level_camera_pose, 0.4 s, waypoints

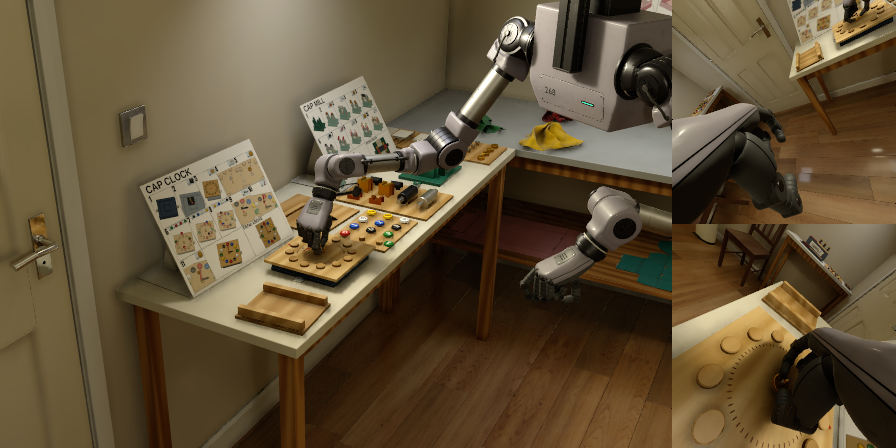R -41 998 1964, -1 100 4, -42 3 -91, 9, tips 15 28 108, 22 61 110, 5 45 63, -12 43 55, -28 41 50. L 437 864 1464, 0 100 0, 100 0 1, 28, tips 16 -17 109, 24 -76 110, 5 -43 74, -11 -40 65, -27 -38 59. Base. Camera 1037, 0 42 91, 100 0 0
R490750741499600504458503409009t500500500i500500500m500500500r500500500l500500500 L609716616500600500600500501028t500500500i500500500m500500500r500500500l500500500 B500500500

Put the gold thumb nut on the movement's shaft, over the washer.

R490750741500600504448503415000t502508498i499492496r500499501 L610716616500600500600500501028t500499500i501500500
